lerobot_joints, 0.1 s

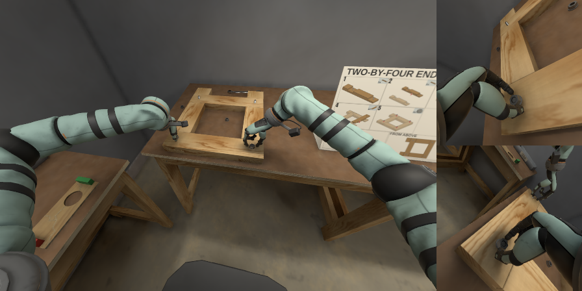R joints 77 33 -48 72 123 -91 -22, 561 -23 55, 0 0 -100, -10 100 0, 14, tips 12 20 105, 13 58 105, 5 36 62. L joints 72 74 -63 111 78 -90 108, 562 288 54, 0 -2 -100, -93 -37 0, 14, tips 13 -20 105, 13 -59 106, 5 -36 63. Torso joints 202. Base. Camera 170 18 462, 66 15 -74, 19 -98 -3
{"right_j1.pos": 77.3, "right_j2.pos": 33.0, "right_j3.pos": -48.1, "right_j4.pos": 71.7, "right_j5.pos": 122.6, "right_j6.pos": -91.0, "right_j7.pos": -22.2, "right_grip.pos": 18, "right_thumb_x.pos": 12.5, "right_thumb_y.pos": 20.2, "right_thumb_z.pos": 104.6, "right_index_x.pos": 12.8, "right_index_y.pos": 58.4, "right_index_z.pos": 105.2, "right_middle_x.pos": 5.4, "right_middle_y.pos": 36.0, "right_middle_z.pos": 62.3, "left_j1.pos": 72.1, "left_j2.pos": 73.9, "left_j3.pos": -62.7, "left_j4.pos": 110.6, "left_j5.pos": 78.1, "left_j6.pos": -90.3, "left_j7.pos": 107.7, "left_grip.pos": 18, "left_thumb_x.pos": 13.2, "left_thumb_y.pos": -20.4, "left_thumb_z.pos": 104.8, "left_index_x.pos": 13.0, "left_index_y.pos": -58.8, "left_index_z.pos": 105.7, "left_middle_x.pos": 4.8, "left_middle_y.pos": -36.1, "left_middle_z.pos": 62.6, "t1.pos": 202.2, "forward.pos": 0.0, "left.pos": 0.0, "turn_left.pos": 0.0}

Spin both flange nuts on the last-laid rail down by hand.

{"right_j1.pos": 80.0, "right_j2.pos": 28.9, "right_j3.pos": -47.9, "right_j4.pos": 62.5, "right_j5.pos": 131.6, "right_j6.pos": -101.8, "right_j7.pos": -33.9, "right_grip.pos": 18, "right_thumb_x.pos": 12.3, "right_thumb_y.pos": 20.5, "right_thumb_z.pos": 104.6, "right_index_x.pos": 12.7, "right_index_y.pos": 58.2, "right_index_z.pos": 105.2, "right_middle_x.pos": 5.3, "right_middle_y.pos": 36.2, "right_middle_z.pos": 61.7, "left_j1.pos": 75.7, "left_j2.pos": 70.0, "left_j3.pos": -65.7, "left_j4.pos": 109.0, "left_j5.pos": 83.1, "left_j6.pos": -104.1, "left_j7.pos": 127.0, "left_grip.pos": 18, "left_thumb_x.pos": 13.4, "left_thumb_y.pos": -20.1, "left_thumb_z.pos": 104.8, "left_index_x.pos": 12.8, "left_index_y.pos": -58.6, "left_index_z.pos": 105.7, "left_middle_x.pos": 4.7, "left_middle_y.pos": -36.2, "left_middle_z.pos": 62.8, "t1.pos": 202.2, "forward.pos": 0.0, "left.pos": 0.0, "turn_left.pos": 0.0}
